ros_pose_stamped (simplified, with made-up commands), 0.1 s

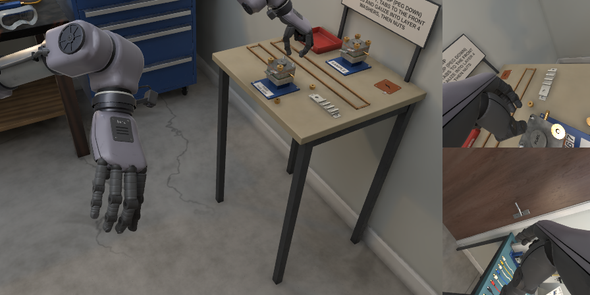R 338 -368 292, -13 -48 -87, 90 -42 10, 96, tips 15 -12 123, 26 105 124, 5 106 125, -16 106 122, -40 102 103. L 289 525 131, 0 -1 -100, -91 -42 0, 23, tips 15 -27 125, 22 -66 125, 5 -66 125, -11 -40 66, -27 -37 59. Base. Camera 700 -662 797, -37 65 -66, 86 52 3
right_pose: {position: {x: 0.3385, y: -0.3681, z: 0.2915}, orientation: {x: 0.820, y: 0.511, z: -0.188, w: 0.176}}
right_gripper: {position: 0.0960}
right_thumb: {thumb_x: 0.0150, thumb_y: -0.0121, thumb_z: 0.1231}
right_index: {index_x: 0.0259, index_y: 0.1054, index_z: 0.1244}
right_middle: {middle_x: 0.0050, middle_y: 0.1063, middle_z: 0.1253}
right_ring: {ring_x: -0.0161, ring_y: 0.1062, ring_z: 0.1217}
right_little: {little_x: -0.0397, little_y: 0.1020, little_z: 0.1032}
left_pose: {position: {x: 0.2889, y: 0.5248, z: 0.1311}, orientation: {x: 0.841, y: -0.540, z: 0.003, w: 0.004}}
left_gripper: {position: 0.0235}
left_thumb: {thumb_x: 0.0150, thumb_y: -0.0274, thumb_z: 0.1245}
left_index: {index_x: 0.0222, index_y: -0.0659, index_z: 0.1252}
left_middle: {middle_x: 0.0050, middle_y: -0.0660, middle_z: 0.1251}
left_ring: {ring_x: -0.0113, ring_y: -0.0400, ring_z: 0.0657}
left_little: {little_x: -0.0270, little_y: -0.0375, little_z: 0.0591}
base: {forward: 0.0000, left: 0.0000, turn_left: 0.000}

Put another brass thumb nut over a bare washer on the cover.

right_pose: {position: {x: 0.3386, y: -0.3680, z: 0.2915}, orientation: {x: 0.820, y: 0.511, z: -0.188, w: 0.176}}
right_thumb: {thumb_x: 0.0150, thumb_y: -0.0120, thumb_z: 0.1231}
left_pose: {position: {x: 0.3068, y: 0.5339, z: 0.1301}, orientation: {x: 0.919, y: -0.394, z: -0.001, w: 0.001}}
left_gripper: {position: 0.0238}
left_thumb: {thumb_x: 0.0150, thumb_y: -0.0272, thumb_z: 0.1244}
left_index: {index_x: 0.0220, index_y: -0.0667, index_z: 0.1258}
left_middle: {middle_x: 0.0050, middle_y: -0.0659, middle_z: 0.1251}
left_ring: {ring_x: -0.0114, ring_y: -0.0400, ring_z: 0.0652}
left_little: {little_x: -0.0271, little_y: -0.0375, little_z: 0.0586}
